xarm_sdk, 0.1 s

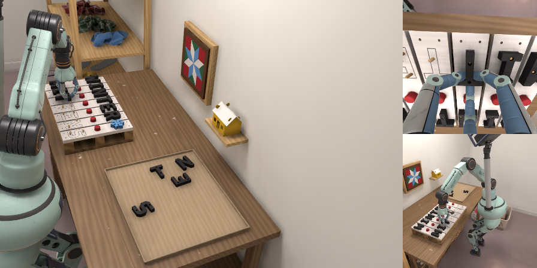R 203 523 96, 0 0 -100, 48 88 0, 17, tips 0 -16 146, 12 7 146, -16 10 146. Base. Camera -56 -1130 1077, 42 70 -58, 89 -45 9
arm.set_servo_cartesian([203.3, 522.7, 96.1, -179.9, 0.2, 151.4])
arm.set_gripper_position(99)
arm.move_thumb(0.0, -16.1, 145.6)
arm.move_index(12.5, 7.3, 145.8)
arm.move_middle(-15.7, 9.5, 146.0)
base.move(0.0, 0.0, 0.0)

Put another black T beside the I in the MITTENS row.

arm.set_servo_cartesian([203.3, 522.7, 92.1, -180.0, 0.2, 151.4])
arm.set_gripper_position(8)
arm.move_thumb(1.0, -11.8, 143.6)
arm.move_index(6.2, 6.1, 143.1)
arm.move_middle(-6.6, 4.4, 141.4)
base.move(0.0, 0.1, 0.0)
